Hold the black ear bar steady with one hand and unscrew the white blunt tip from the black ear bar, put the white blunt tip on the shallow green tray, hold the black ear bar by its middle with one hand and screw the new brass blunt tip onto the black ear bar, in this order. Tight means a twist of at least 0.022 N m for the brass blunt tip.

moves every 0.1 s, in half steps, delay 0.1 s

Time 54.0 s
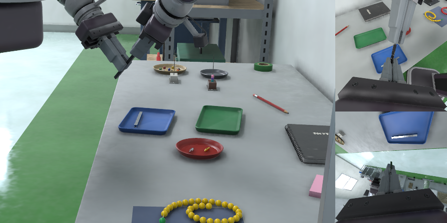C518 R485560543452570553481551416005e492457492 L479571551560570461435514425006e419468551

R499498499558416434500
R499498499558414431500
R499498499558412431500
R499498499557412433500
R499498499558414434500
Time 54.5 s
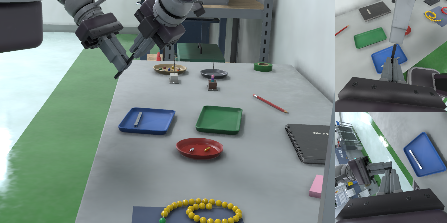C518 R485560543452570553568568472005e490457491 L479571551560570461435514425006e419468551

R499498499558414434500
R499498499560412433500
R499498499558414434500
R500498497558414434500
R500500497557414433500
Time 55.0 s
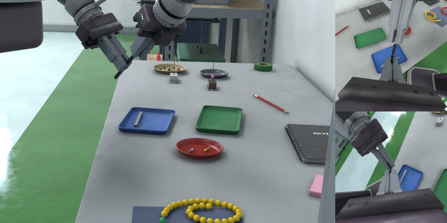C518 R485560543452569554580510559005e489458489 L479571551560570461435514425006e419468551

R499500499557416433500
R499500499558414431500
R499498499557414433500
R500498497557414433500
R500498500560414433500
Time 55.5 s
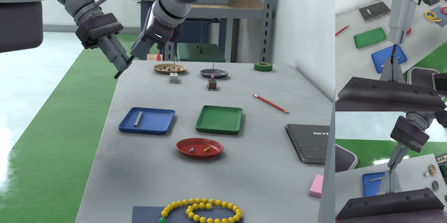C518 R485560543452570553503441580005e487460487 L479571551560570461435514425006e419468551

R500498500560414433500e496508496
R500498500557414433500
R499498499558414431500
R499498499558414431500
R499498499557414433500
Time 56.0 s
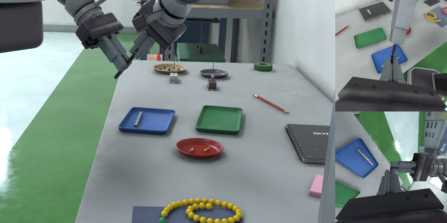C518 R485560543452569554423438512005e485462485 L479571551560570461435514425006e419468551

R500498500557414433500
R500498500558414434500
R499498499560414433500
R499498499546434448500
R499498499524466473500
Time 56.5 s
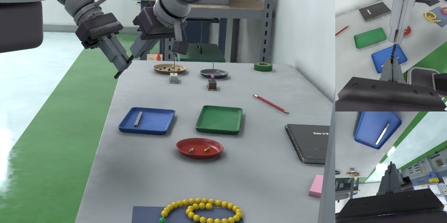C518 R485560543452570553428504431005e482465483 L479571551560570461435514425006e419468551

hold
hold
hold
hold
R499498499500500500510
R499498499500500500508
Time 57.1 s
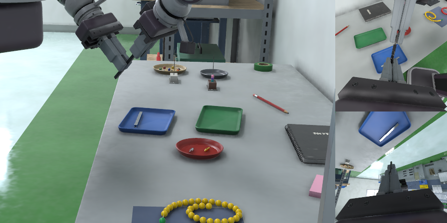C518 R485560543452570553435512425005e481465482 L479571551560570461435514425006e419468551

hold
hold
R499498499496506504500
R499498499477536525500
R499498499456566549500
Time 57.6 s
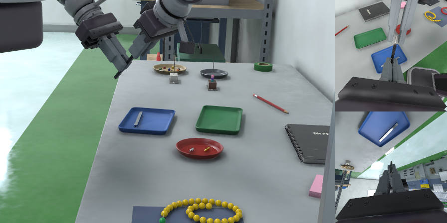C518 R485560543452570553431508428013e481465482 L479571551560570461435514425006e419468551

R497498500443584564500
R497498500442586566500
R497500497442586566500
R499498499443586567500
R499498499443586567500
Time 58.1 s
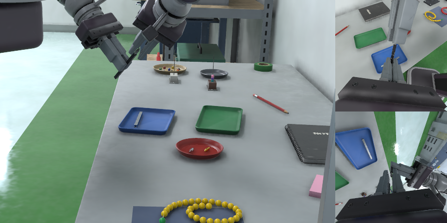C518 R485560543453570553419442504013e484462485 L479571551560570461435514425006e419468551

R499498499442586566500
R499498499442586566500
R497498500443588567500
R499498499443588567500
R497498497442586566500
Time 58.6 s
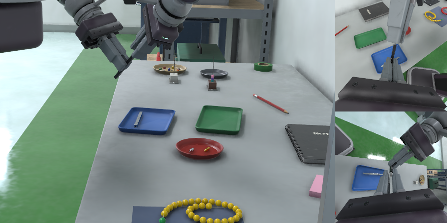C518 R485560543453570554494437577013e486460487 L479571551560570461435514425006e419468551

R497498497442586566500
R497498500442586566500
R499500499443586567500
R499498499443586567500
R499498499442586566500
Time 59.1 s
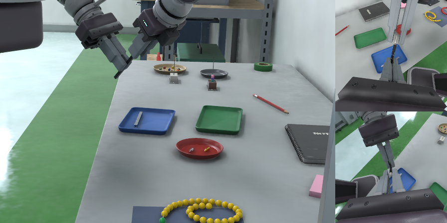C518 R485560543452570553576503565013e489458489 L479571551560570461435514425006e419468551

R499498499443586564500
R497498500442588566500
R499498499442588566500
R499498499442586566500
R499500499442586566500
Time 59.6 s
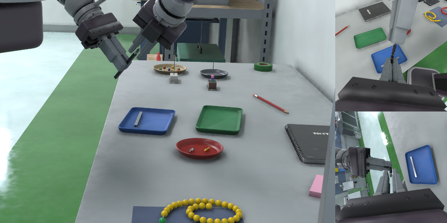C518 R485560543452570553573565480013e490457491 L479571551560570461435514425006e419468551

R499498499442586566500
R499498499442586566500
R499498499442588566500
R496498499446582561500
R497498500466552539500
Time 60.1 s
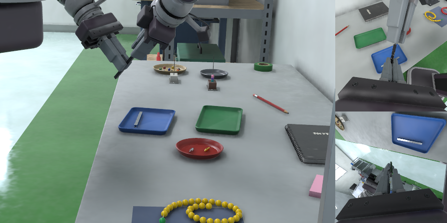C518 R485560543453570553489555418013e491457492 L479571551560570461435514425006e419468551

R499498499487520515500
hold
R499498499500500500500
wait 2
R499500499500500500487
hold
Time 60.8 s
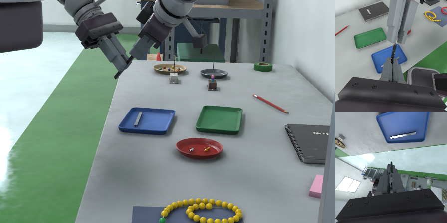C518 R485560543453570553469544416013e492456492 L479571551560570461435514425006e419468551

hold
hold
R496498499504494496500
R496498499524464473500
R499498499545434449500
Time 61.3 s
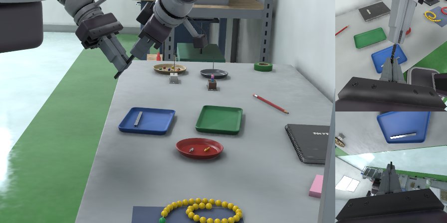C518 R485560543452570553474547416005e492456492 L479571551560570461435514425006e419468551

R499498499557416436500
R499498499558414434500
R497498497557414433500
R499498499558414434500
R499498499558414434500
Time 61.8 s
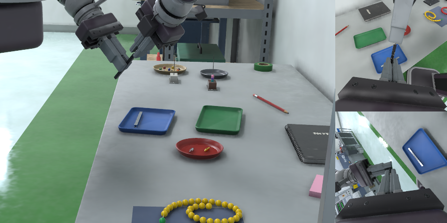C518 R485560543453570553561570463005e491457491 L479571551560570461435514425006e419468551

R499500499558414434500
R499500499557414433500
R499500499557414433500
R499498499558414434500
R499498499560414433500
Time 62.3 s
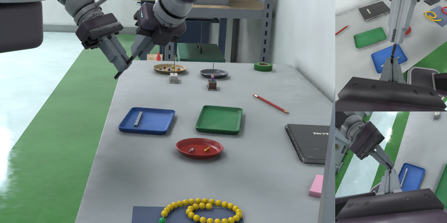C518 R485560543452570553584518551005e489458490 L479571551560570461435514425006e419468551

R499500499558414431500
R499500499558414431500
R499500499557412433500
R499500499557414433500
R500500500557414433500
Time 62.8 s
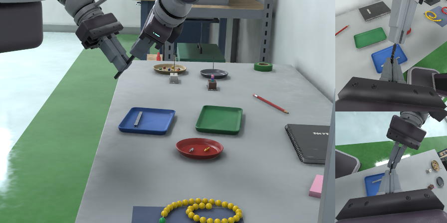C518 R485560543452570553513446583005e487460488 L479571551560570461436514425006e419468551

R500498500557414433500
R500498500557414433500
R499498499560414433500
R499498499560414433500
R499498499558414434500e496506496
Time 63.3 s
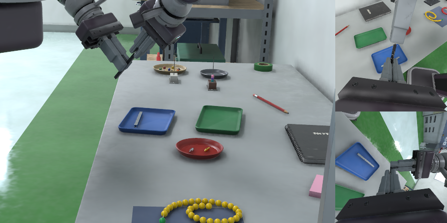C518 R485560543452569554428434521005e485462485 L479571551560570461435514425006e419468551

R500500500557414433500
R499500501557414433500
R499498499560416433500
R497498500556420437500
R499498499536448460500
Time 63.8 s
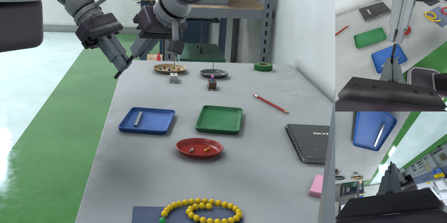C518 R485560543452570553419488443005e483464483 L479571551560570461435514425006e419468551

hold
R499498499503498497500
hold
R497498500
R497498500500500500510
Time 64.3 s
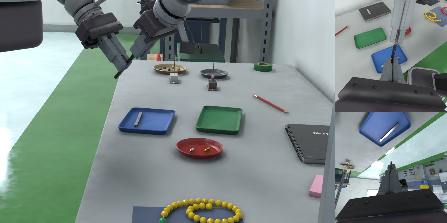C518 R485560543452570554434512426005e482465482 L479571551560570461435514425006e419468551

R497498500500500500508
hold
hold
R499500499496506504500
R499498499476534527500
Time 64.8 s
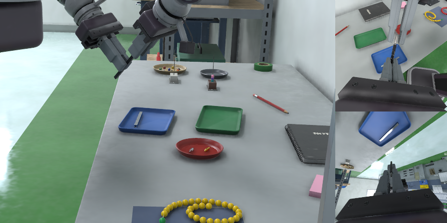C518 R485560543452570554434512426013e482465483 L479571551560570461435514425006e419468551

R499498499456566549500
R499498499444584563500
R499500499442586566500
R499498499443586567500
R499498499443586567500
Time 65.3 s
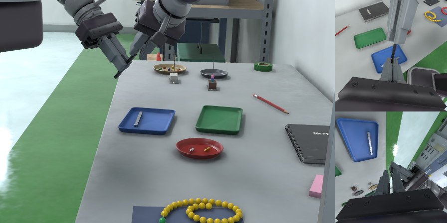C518 R485560543453570553413453484013e484463485 L479571551560570461435514425006e419468551

R499498499442586566500
R499498499440586567500
R496498499443586567500
R499498499443586567500
R499498499442586566500
